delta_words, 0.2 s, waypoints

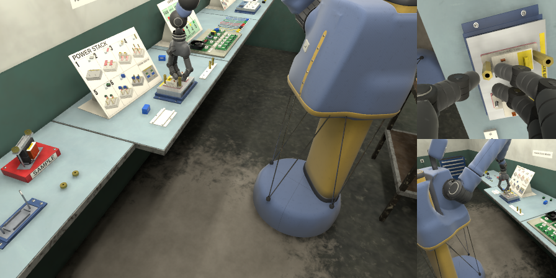R -118 651 1282, 0 100 0, -80 0 59, 17, tips 0 -21 177, 15 19 178, -15 19 178. Base. Camera 1579, 2 63 77, 100 -3 0

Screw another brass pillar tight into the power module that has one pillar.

R near 1 cw 4 close 15t500509500i500492500m500492500 B499500500
